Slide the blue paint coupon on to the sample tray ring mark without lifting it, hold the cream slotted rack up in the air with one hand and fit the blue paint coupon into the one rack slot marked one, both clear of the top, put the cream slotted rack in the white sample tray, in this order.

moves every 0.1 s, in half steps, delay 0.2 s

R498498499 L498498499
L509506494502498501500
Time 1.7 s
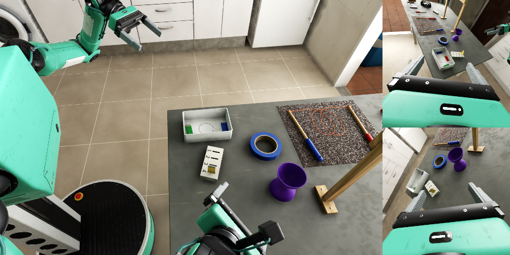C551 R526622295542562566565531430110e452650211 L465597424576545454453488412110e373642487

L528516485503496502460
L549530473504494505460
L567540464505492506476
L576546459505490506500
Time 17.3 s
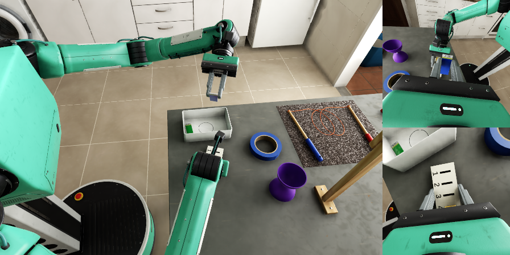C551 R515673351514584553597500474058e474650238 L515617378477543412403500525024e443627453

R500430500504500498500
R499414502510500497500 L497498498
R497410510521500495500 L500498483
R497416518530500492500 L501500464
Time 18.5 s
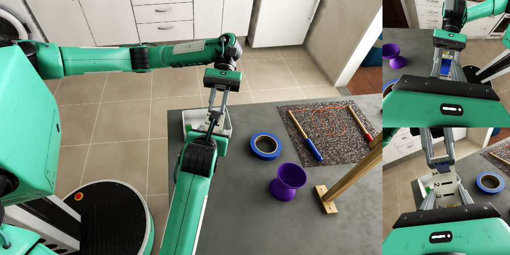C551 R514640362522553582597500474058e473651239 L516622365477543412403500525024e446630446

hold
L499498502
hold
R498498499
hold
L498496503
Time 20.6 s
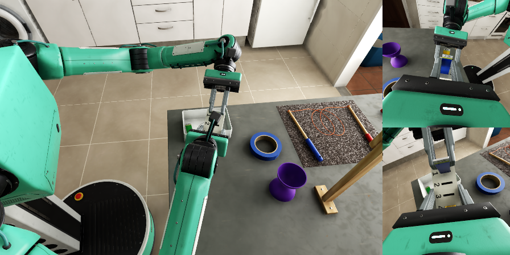C551 R514640362522553582597500474058e473651239 L517623366479542412403501524024e446631447

L498510506
L498506503
hold
hold
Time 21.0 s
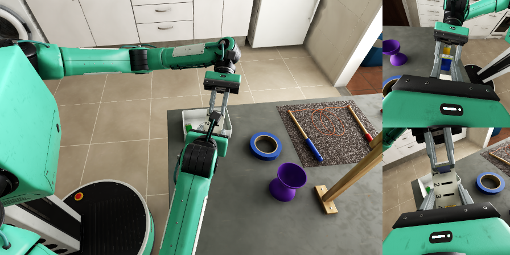C551 R514640362522553582597500474058e473651239 L517626368479542412403501524024e445632447

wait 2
L497498500500502500520
hold
R497496500 L497498500500500500500
L497498500
L500492510
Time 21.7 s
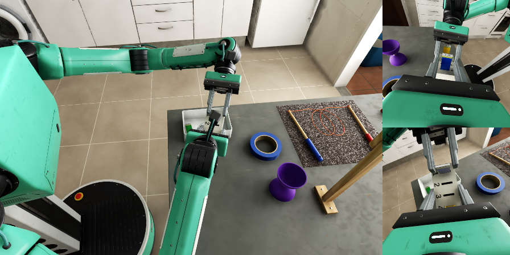C551 R514640362522553582597500474058e473651239 L517626368478542412403501525044e445632447

L503480527
R499500509500504500500 L504470552
R498502523497512500500 L500470576
R498506538493522503500 L494474594500500500500
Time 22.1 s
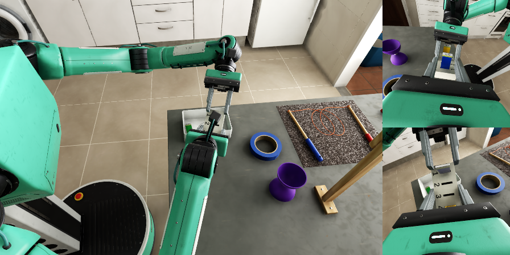C551 R514640362522553582597500474058e473651239 L517625370478542412403501525044e445631448

R498508548490530503500 L490480603
R499510553489534505500 L488482610
R498510550489534505500 L486484608
R497510545488534506500 L486486606
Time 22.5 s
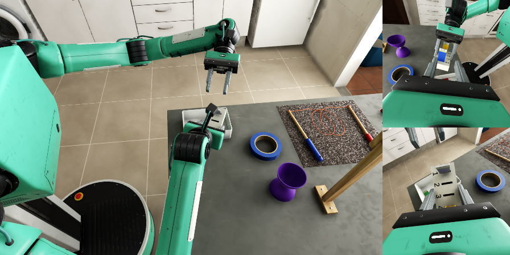C551 R514642369532557575592500461058e476653248 L517620389478542412403501524044e442626455

R498510540490536507500 L486486606
R499510539493536507500 L486486596
R497512535493534507500 L488488575e495462521
R496512529491534509500e510486571 L492492549
